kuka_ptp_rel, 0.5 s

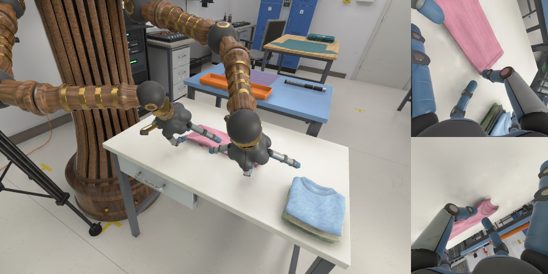R joints 1 67 -83 80 97 -69 -64, 522 324 760, -39 48 -79, -57 54 61, 21, tips 0 -20 178, 146 0 157, 0 21 179, -146 0 157. L joints 36 84 -106 58 74 -107 -17, 742 499 760, -39 48 -79, -65 47 60, 22, tips 0 21 179, 144 0 159, 0 -21 179, -146 0 157. Torso joints 183. Base. Camera 1195 116 1231, -75 33 -57, 36 93 6

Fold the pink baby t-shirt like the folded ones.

R: PTP_REL {A1 1.24, A2 6.34, A3 -2.42, A4 5.22, A5 -2.88, A6 -3.35, A7 8.52}
R: GRIP(21.8)
L: PTP_REL {A1 4.50, A2 1.98, A3 5.35, A4 6.23, A5 2.20, A6 1.71, A7 2.20}
L: GRIP(22.5)
